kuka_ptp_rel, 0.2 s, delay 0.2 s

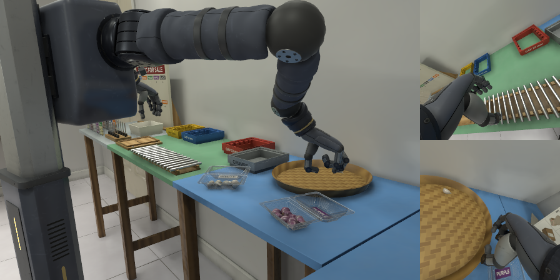R joints 75 85 -106 116 34 -69 107, 423 -486 59, -1 0 -100, 57 -82 0, 19, tips 17 24 106, 17 71 108, 7 44 74, -10 40 65, -22 39 59. L joints 80 69 -88 142 45 -78 78, 420 220 185, 0 0 -100, -100 0 0, 60, tips 15 -10 124, 21 -84 125, 4 -84 125, -12 -85 122, -27 -87 109. Torso joints 698. Camera -387 -807 352, 73 65 -22, 66 -75 -5

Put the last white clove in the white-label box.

R: PTP_REL {A1 -0.80, A2 -8.26, A3 2.87, A4 -9.81, A5 4.35, A6 -1.75, A7 0.01}
R: GRIP(19.2)
L: PTP_REL {A1 -0.16, A2 -0.09, A3 -0.12, A4 -0.01, A5 -0.28, A6 0.02, A7 0.13}
SET_torso({t1 1.3})
